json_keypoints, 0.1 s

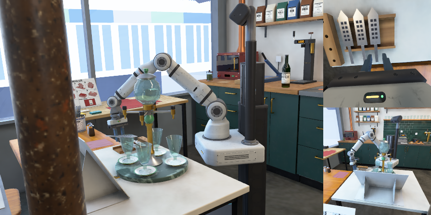R 615 -98 47, -9 15 -99, 88 48 0, 30. Base. Camera 496 1560 557, -8 -98 -20, -99 9 -5
{"arm": {"points": [625.2, -116.2, 165.3, 593.1, -110.2, 47.2, 636.9, -86.4, 47.0]}, "base": [0.0, 0.0, 0.000]}

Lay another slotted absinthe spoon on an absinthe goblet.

{"arm": {"points": [625.0, -119.1, 154.6, 592.9, -113.1, 36.5, 636.7, -89.3, 36.3]}, "base": [0.1, 0.0, 0.000]}
